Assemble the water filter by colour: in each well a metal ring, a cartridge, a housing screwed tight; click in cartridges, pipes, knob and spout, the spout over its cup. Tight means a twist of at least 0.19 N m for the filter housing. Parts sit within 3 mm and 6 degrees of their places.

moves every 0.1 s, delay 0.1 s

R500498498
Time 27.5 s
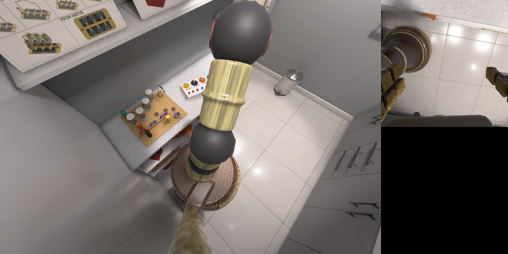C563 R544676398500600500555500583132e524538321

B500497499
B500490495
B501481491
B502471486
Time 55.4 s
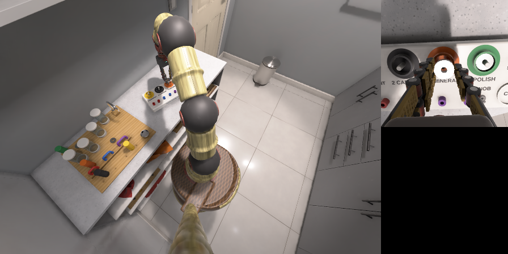C563 R459675442500600500579500561033e491558354

hold
hold
hold
hold
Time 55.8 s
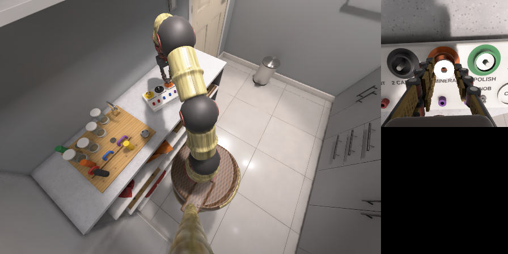C563 R459676442500600500579500561033e491558354

R499498498
hold
hold
hold
R501501498
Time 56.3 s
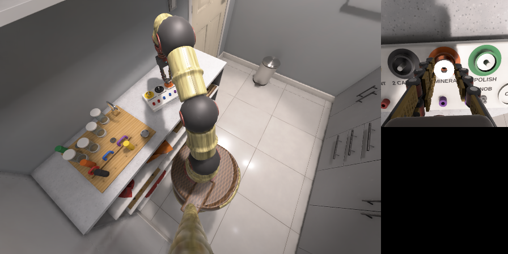C563 R459676442500600500579500561033e491558354

R501504497
R501506497
R500505498
R500504498
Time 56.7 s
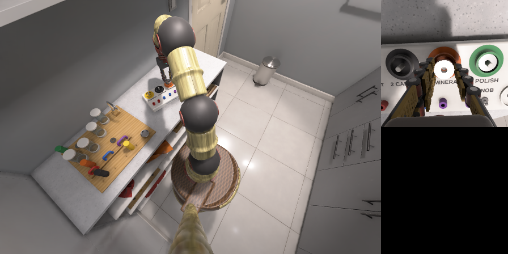C563 R459678442500600500579500561033e491558355

R500503498
hold
hold
hold
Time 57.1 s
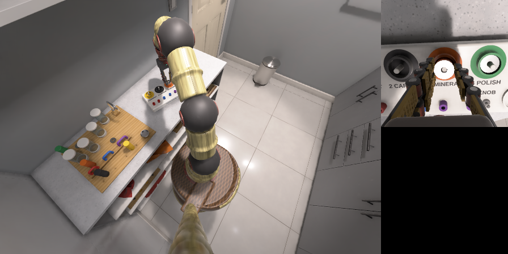C563 R459680442500600500579500561033e491559355

hold
R501499499
R501501499500500500515
R501502499
R500502499
hold
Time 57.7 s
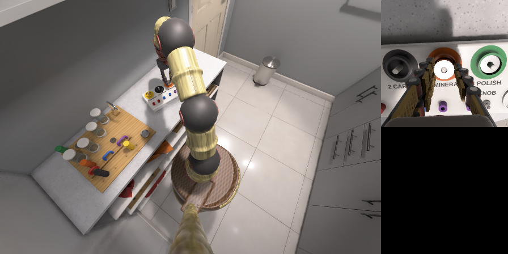C563 R459681442500600500579500561033e491560356

hold
hold
hold
hold
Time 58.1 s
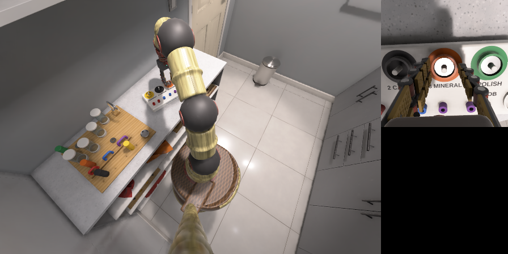C563 R459681442500600500579500561048e491560356

hold
R500491498
R499484496501500500504
R493479488
R486479477
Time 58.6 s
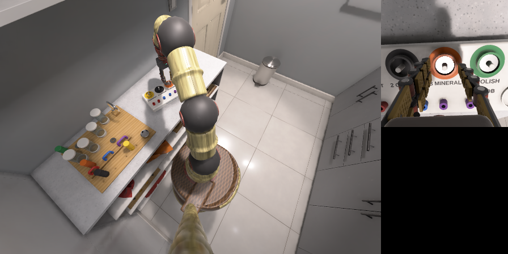C563 R459677441500600501579500561048e491558354

R477479466
R471481459
R469482456
R469483456
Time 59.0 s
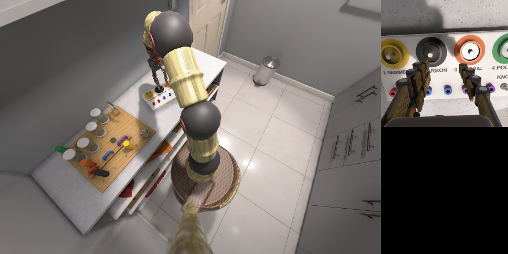C563 R449670427500600501579499561052e489551344

R469484456
R469484455
R469484455
R469483455
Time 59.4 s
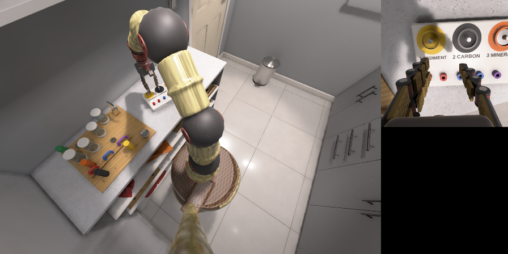C563 R436663409500600502579499561052e487545332

R469483455
R469483455
R469484455
R469484456
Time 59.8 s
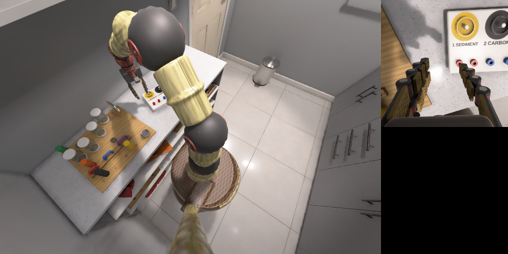C563 R423657391500600502579499561052e486540322

R469484456
R470484456
R471485458
R473486462
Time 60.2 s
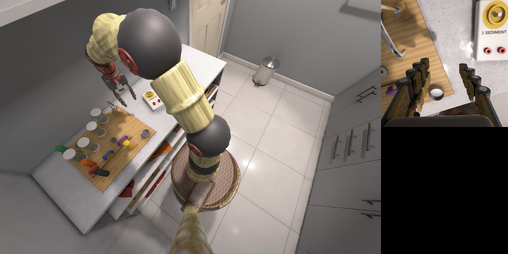C563 R410651373500600501579499561052e485538313

R479490470
R484495477
R486505480
R485515478
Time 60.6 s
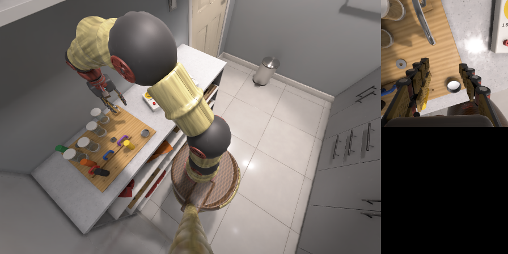C563 R402648361500600501579499561052e483537309

R482525473
R478530468
R476533466
R476534465
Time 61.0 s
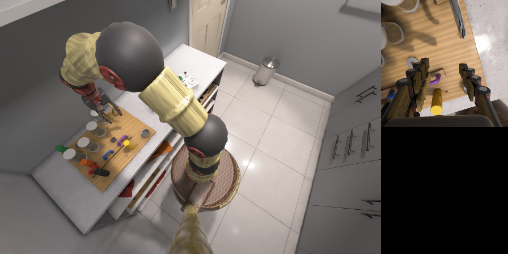C563 R393659349500600501579499561052e477539307

R477534465
R478534466
R481532471
R484529478
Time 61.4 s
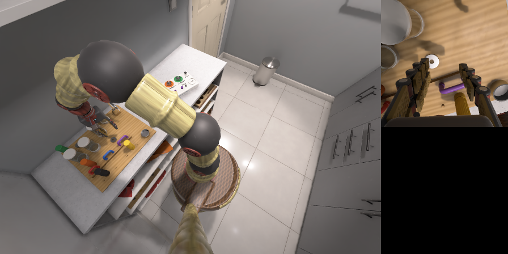C563 R383674335501600501579499561052e466545306

R491523487
R498516495
R501507499
hold
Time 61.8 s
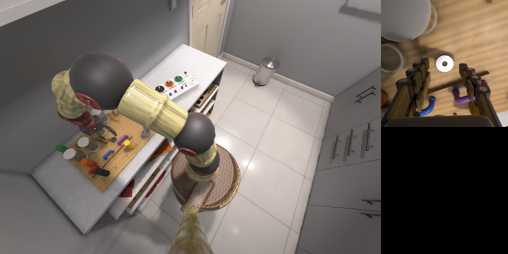C563 R380684330500600501579499561052e460550305

hold
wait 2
R502498501
R502498502
hold
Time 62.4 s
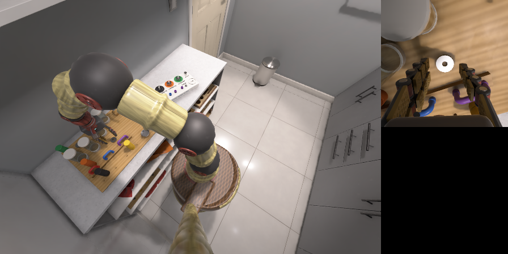C563 R380684330500600501579500561052e460550305

hold
hold
R502503500
R502507500
R502512500
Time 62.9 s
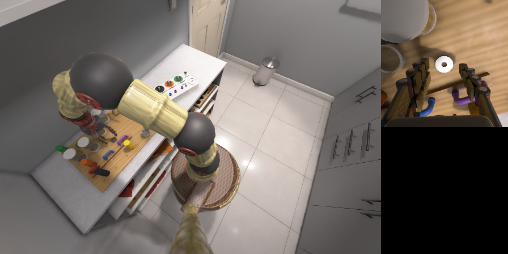C563 R380684330500600501579500561052e459550305

R501514500
R502513500
R502508500500500501477
R501502500
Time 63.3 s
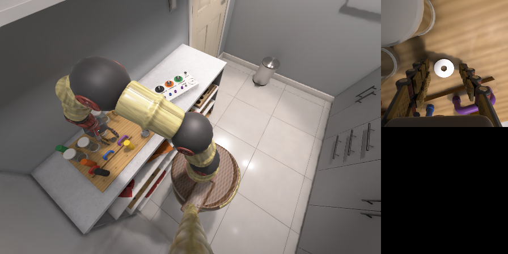C563 R380690330500600501579500561052e457553306

R502500500
Re498508501
hold
hold
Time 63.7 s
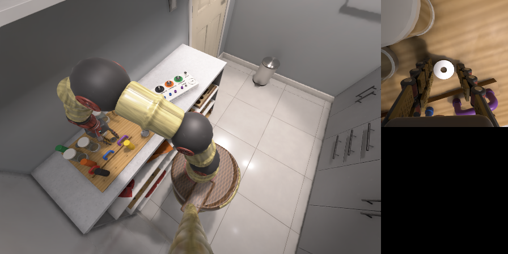C563 R380692330499600501579500561039e457553306

R501498500
hold
R501498500500499500493
hold
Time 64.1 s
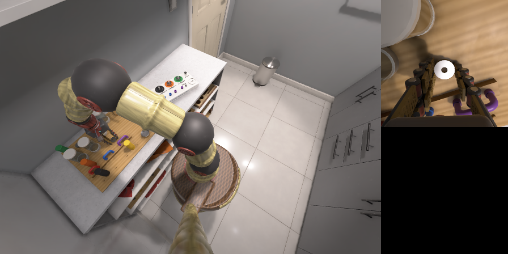C563 R380692330499600501579500561034e457554306

R501497500
R501491500
R502485500
R502482500
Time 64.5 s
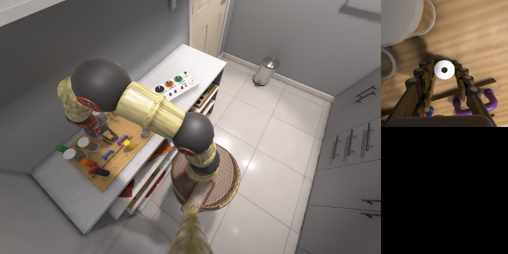C563 R380691330499600501578500562033e457553306

R502484500
R501490501
hold
hold
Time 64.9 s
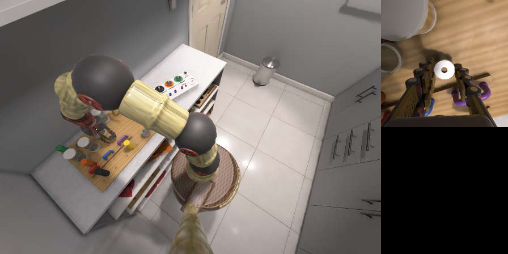C563 R380685330499600501578500562033e460551305

R501498500
R501497500
R503491502
R505484505
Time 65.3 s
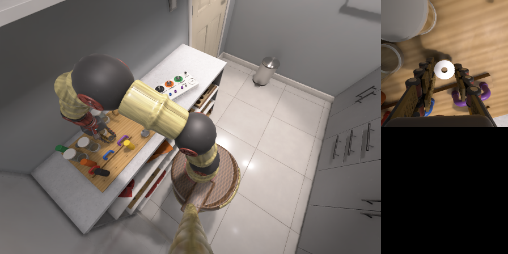C563 R380685330499600501578500562033e460551305

R509474513
R514468520
R519462528
R522461531499501499500
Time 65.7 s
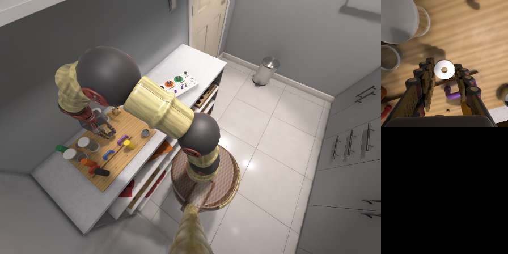C563 R383676335499600501578501562033e466547306

R522459534
R522460535
R523462536
R525464537
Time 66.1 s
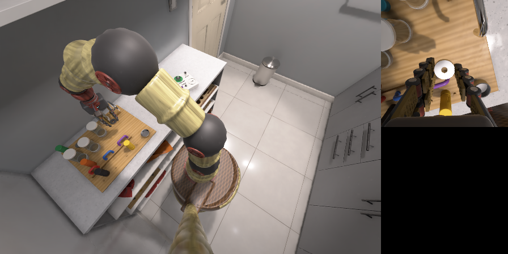C563 R391660349499600499579501561033e475541308

R526472538
R527481540
R528494543
R530504545
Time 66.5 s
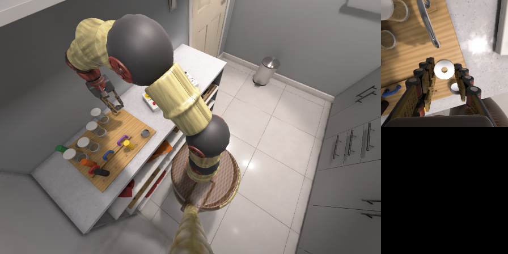C563 R401649364499600499579501562033e482538311

R531511546
R531514546
R530515545
R530516545
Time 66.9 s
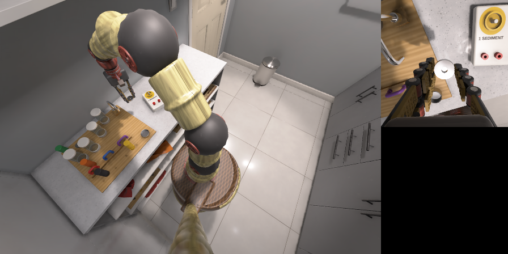C563 R413653383499600499579501562033e483540318

R530516544
R530517544
R529516544
R529517544
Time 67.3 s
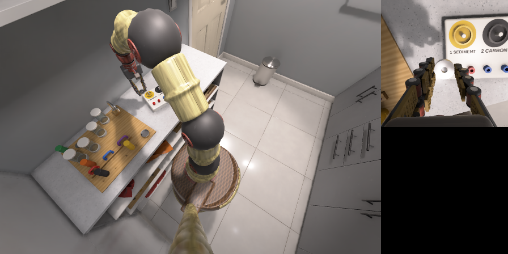C563 R425659402499600499579501562033e484544328

R529516544
R529518543
R525518537
R520519530
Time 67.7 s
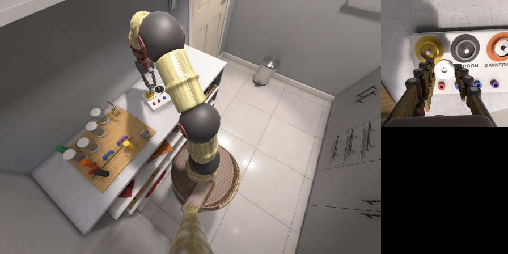C563 R437667420499600499579501562033e485550340

R512517517
R505513506
R501506500
R500501498501501500500
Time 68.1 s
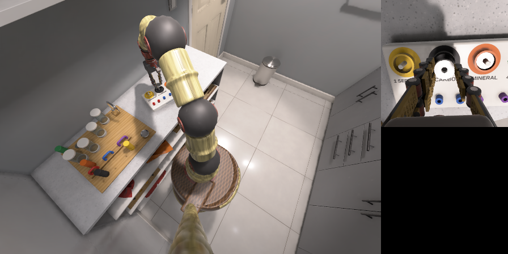C563 R442675429500600499579501562033e485555347

hold
hold
hold
hold
R500498498
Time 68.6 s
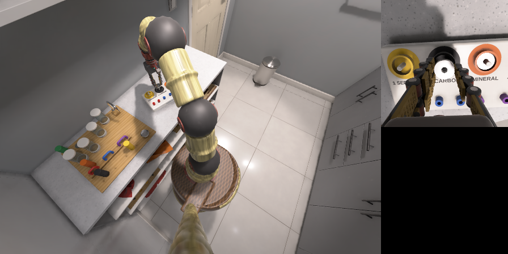C563 R442676429500600500579500561033e485555347

hold
R500498498
R500498498
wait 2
R500501498
R500505498
R500506498501500500500
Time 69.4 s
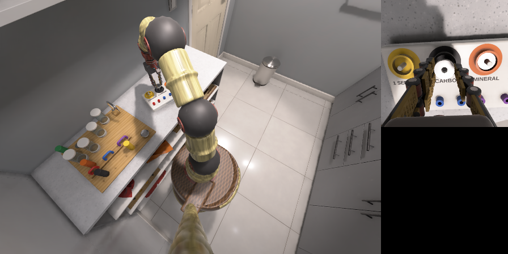C563 R442676429500600500579500561033e485555347

R500505499
R500503498
R501503498
hold
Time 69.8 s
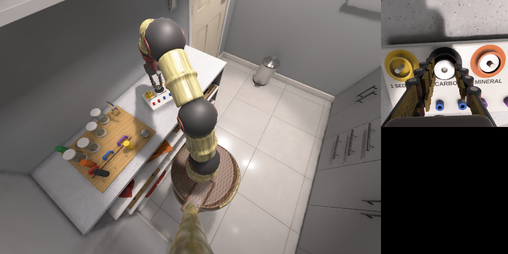C563 R442679428500600501579500561033e484556348

hold
R500498499
hold
R500498499500500501514
R500500499
R501503499
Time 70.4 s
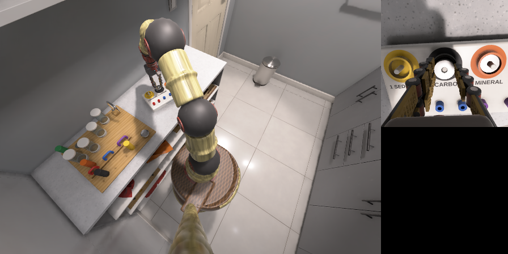C563 R442680429499600501579500561033e484556348

hold
hold
hold
hold
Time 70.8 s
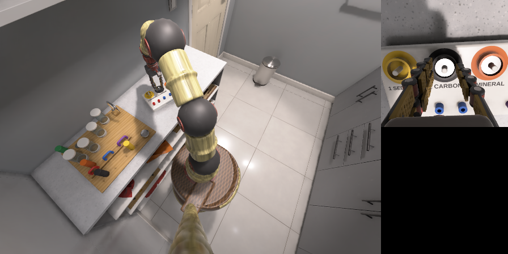C563 R442681429499600501579500561045e484557348

hold
hold
R500492498
R499485495
R495481485500500500503
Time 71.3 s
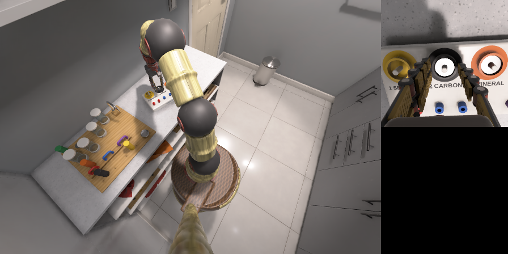C563 R442680428499600501579500561048e485556348

R490483472
R484485459
R480489450
R479491446
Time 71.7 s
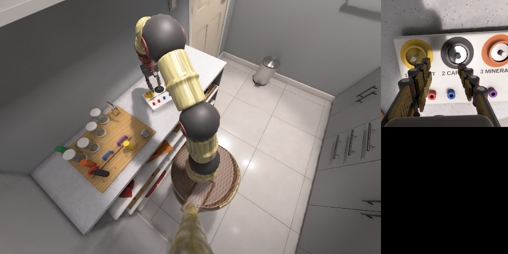C563 R438674419499600501579500561048e485551340

R479493446
R479492446
R479493445499499500500
R479493445
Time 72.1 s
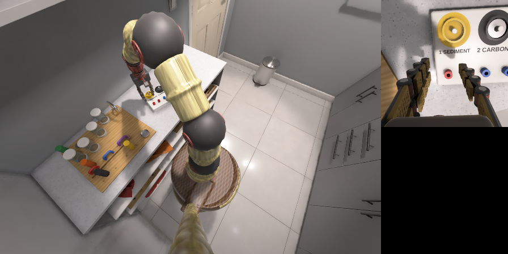C563 R430671397499600501579500561051e485544327

R479493446
R478492446
R479492446
R479493446
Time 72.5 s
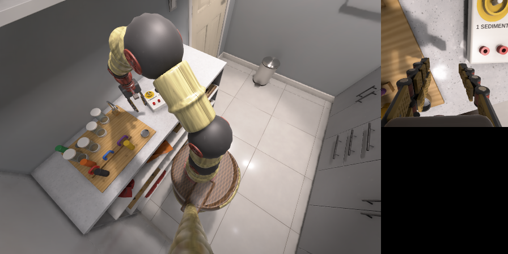C563 R421669375499600502579499562051e485540315

R479493446
R479493447
R479493447
R479492447e498501483
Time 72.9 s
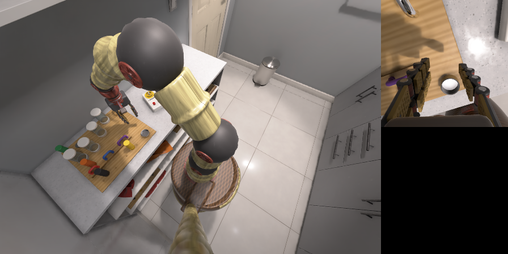C563 R412666353499600502579499562050e486537306

R479493446
R480493446
R479492447
R479492447
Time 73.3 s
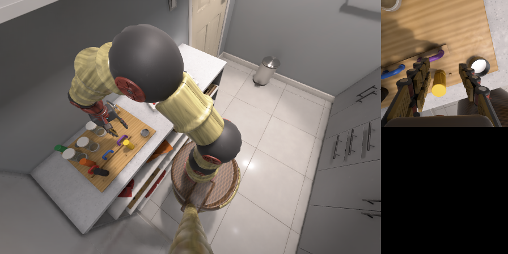C563 R403663330499600502579499562051e486536298

R479493447
R479492447
R479492447
R479493446
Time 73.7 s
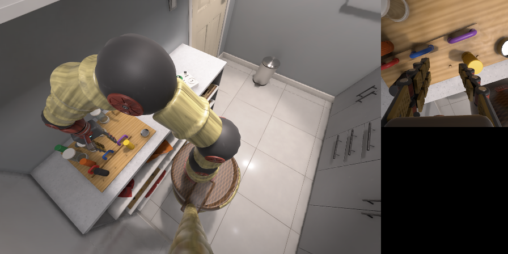C563 R395660308499600502579499562051e483536293

R480495448
R481497454
R485502462
R491507476
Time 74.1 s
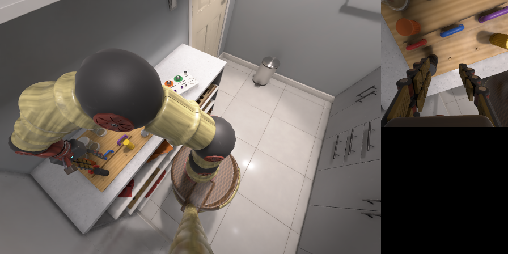C563 R386659287499600501579500562051e478537287

R496509489
R500506498
hold
hold
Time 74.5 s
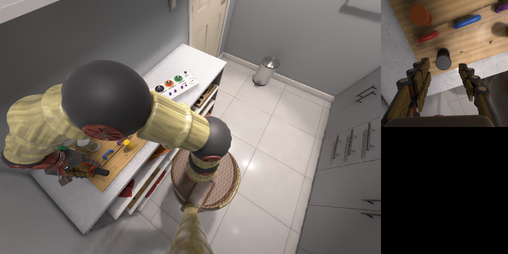C563 R384662281500600501579500562051e475539285

hold
hold
hold
R501498501
R502498502
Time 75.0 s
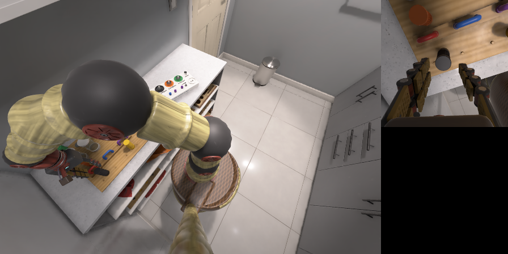C563 R384662281499600500579500562051e475539285

hold
hold
hold
R501504499
R500510498
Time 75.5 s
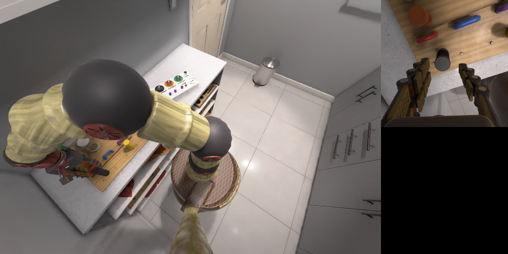C563 R384662281499600500579500562051e475539285

R500520498499500499500
R500526499
R501529500
R502526500500499501471
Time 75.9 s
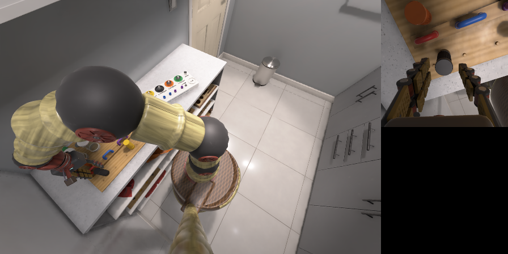C563 R383670280500600500579500562051e470542285

R503518500
R502511500
R501504500
hold
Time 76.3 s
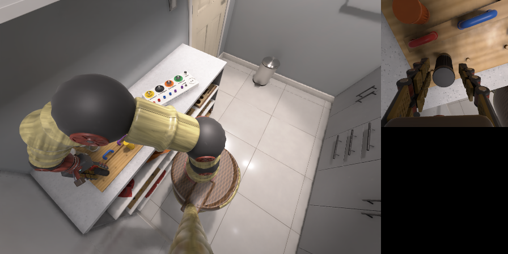C563 R384679280500600500578500562050e466545285

hold
hold
hold
R502497500
